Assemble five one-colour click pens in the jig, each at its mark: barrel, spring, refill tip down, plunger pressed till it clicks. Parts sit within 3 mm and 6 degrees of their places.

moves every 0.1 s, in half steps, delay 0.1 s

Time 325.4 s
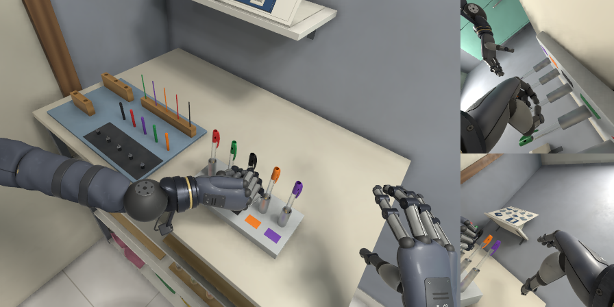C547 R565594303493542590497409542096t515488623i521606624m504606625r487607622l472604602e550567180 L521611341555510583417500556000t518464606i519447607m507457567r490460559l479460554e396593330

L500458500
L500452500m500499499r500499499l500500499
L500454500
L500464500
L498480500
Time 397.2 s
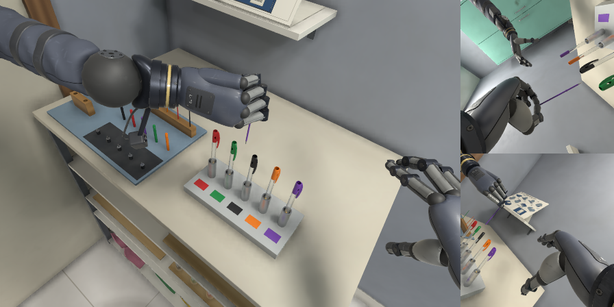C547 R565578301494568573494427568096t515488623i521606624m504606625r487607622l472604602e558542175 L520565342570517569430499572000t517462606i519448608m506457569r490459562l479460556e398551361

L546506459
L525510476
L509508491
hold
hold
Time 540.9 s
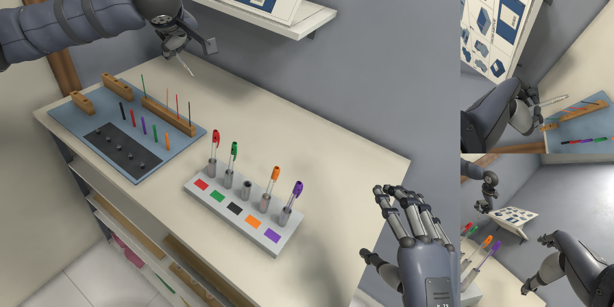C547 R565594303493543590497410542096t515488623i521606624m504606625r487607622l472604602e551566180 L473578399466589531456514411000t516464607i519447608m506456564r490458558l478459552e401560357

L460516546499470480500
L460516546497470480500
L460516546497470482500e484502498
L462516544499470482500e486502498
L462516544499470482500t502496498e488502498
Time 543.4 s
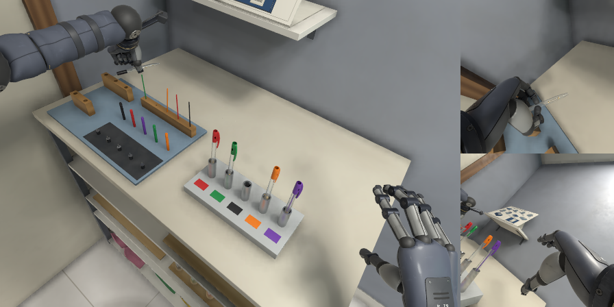C547 R565594303493543590497410542096t515488623i521606624m504606625r487607622l472604602e551566180 L436618444512599510562500422000t517464607i519447608m506456564r490458558l478459552e399568353

hold
L500500498500498500500
L502506500503492493500
L504512499508488487500
L502514498512492484500
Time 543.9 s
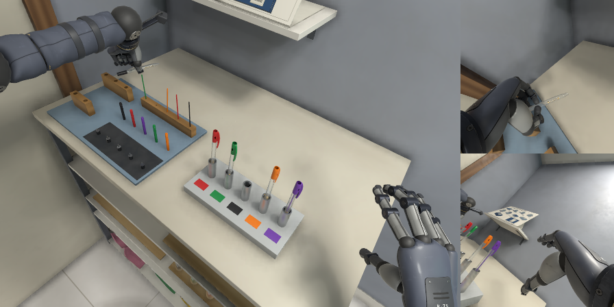C547 R565594303493543590497410542096t515488623i521606624m504606625r487607622l472604602e551566180 L437618444514598511564500423000t517464607i519447608m506456564r490458558l478459552e399568353

L498510498513496482500
L493500497520500471500
L489490494529500461500
L482480488541500449500
L477474483548500438500
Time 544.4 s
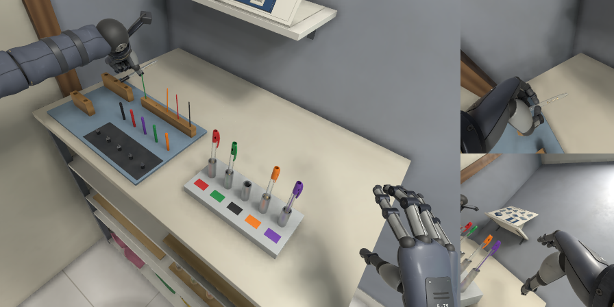C547 R565594303493543590497410542096t515488623i521606624m504606625r487607622l472604602e551566180 L437619444535590527567497426000t517464607i519447608m506456564r490458558l478459552e387576347

L475472479551500432500e409546420
L472476478553500432500
L472484478553500432500
L470492476549500436500
L472502478539500448500
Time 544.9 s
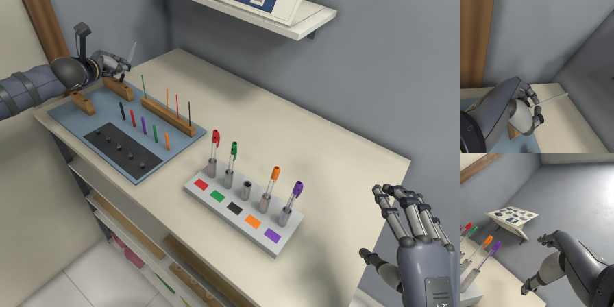C547 R565593303493543590497410542096t515488623i521606624m504606625r487607622l472604602e551566180 L431610439576528559563491423000t517464607i519447608m506456564r490458558l478459552e374595319

L479510481529500463500
L490508489517498479500
hold
hold
hold
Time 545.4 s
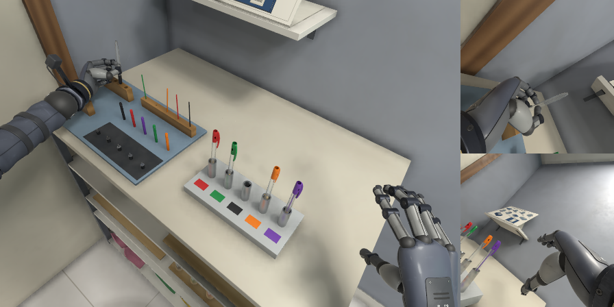C547 R565594303493543590497410543096t515488623i521606624m504606625r487607622l472604602e551566180 L427609436579499561561491421000t517464607i519447608m506456564r490458558l478459552e386602311

hold
hold
L500502500500500498500
L498502500501500496500
L498500498
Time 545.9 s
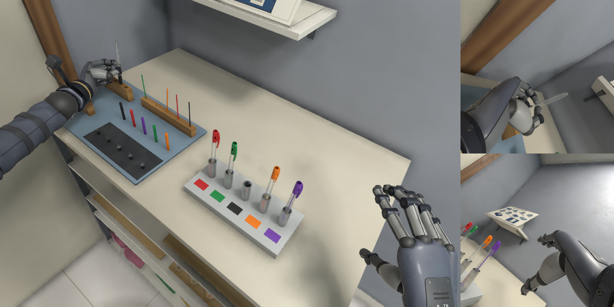C547 R565594303493543590497410542096t515488623i521606624m504606625r487607622l472604602e551566180 L427609436579499561561491421000t517464607i519447608m506456564r490458558l478459552e387602311

L498498498502500498500
L498500498502500498500
L498500500501500496500
L500500500501500496500
L500500498501500496500
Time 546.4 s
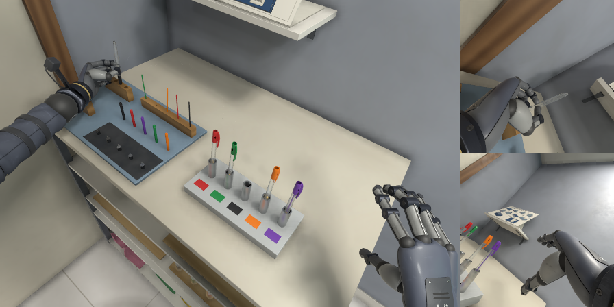C547 R565594303493543590497410542096t515488623i521606624m504606625r487607622l472604602e551566180 L427609436579495561561490421000t517464607i519447608m506456564r490458558l478459552e389602310

L498500498502500498500
L498500498504500497500
L498500500503500495500i501504498
L498500500
L498500498502500498500
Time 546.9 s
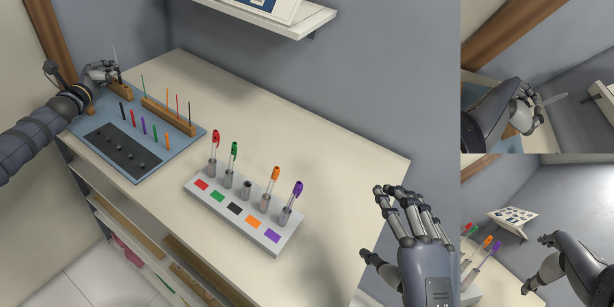C547 R565593303493543590497410542096t515488623i521606624m504606625r487607622l472604602e551566180 L426609436579491561560490421000t517464607i519447608m506456564r490458558l478459552e391603310

L498500498502500498500
L498500498501500496500
L498500498501500496500
L500498500
L502494502
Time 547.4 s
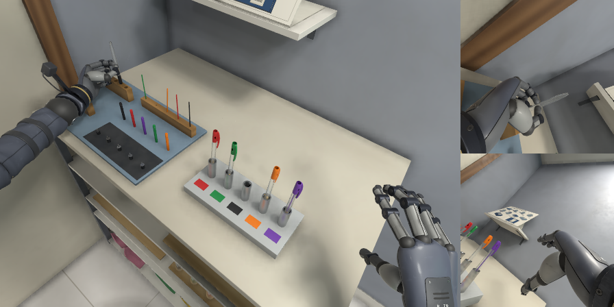C547 R565594303493543590497410542096t515488623i521606624m504606625r487607622l472604602e551566180 L426609435578488561560489421000t517464607i519447608m506456564r490458558l478459552e392603309

L502490500
L500490500
L500494500
hold
hold
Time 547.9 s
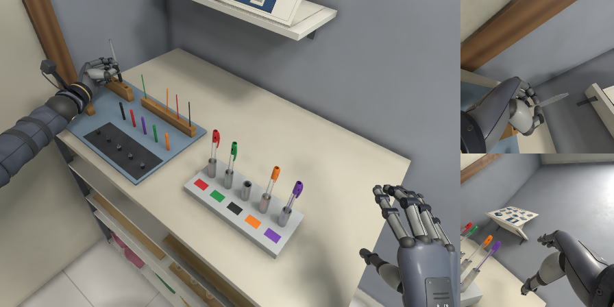C547 R565593303493543590497410542096t515488623i521606624m504606625r487607622l472604602e551566180 L426607436578488561560489421000t517464607i519447608m506456564r490458558l478459552e391603309

L500496500t502495498
L500492500
L500488500
L500488500
L500488500
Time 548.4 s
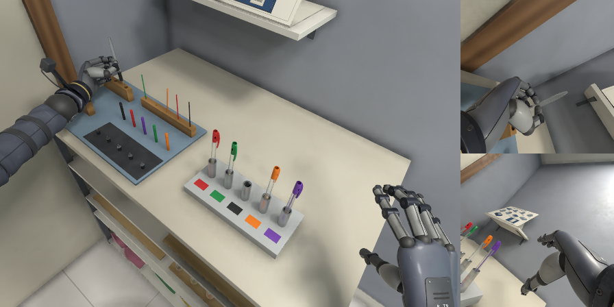C547 R565594303493543590497410542096t515488623i521606624m504606625r487607622l472604602e551566180 L426606436578488561560489421000t518464607i519447608m506456564r490458558l478459552e390603309

L500488500
L500488500
L500486500
L498480500
L498476500
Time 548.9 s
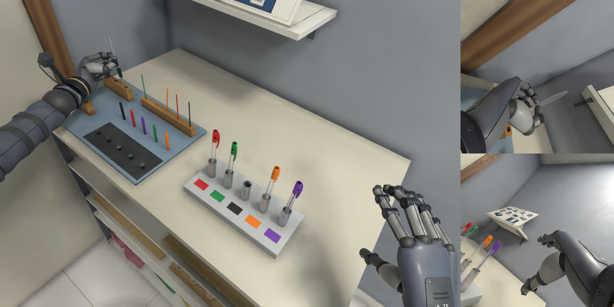C547 R565594303493543590497410542096t515488623i521606624m504606625r487607622l472604602e551566180 L426603436578488561560489421000t518464607i519447608m506456564r490458558l478459552e388602310

L500472500
L500470500
L500480500
hold
hold
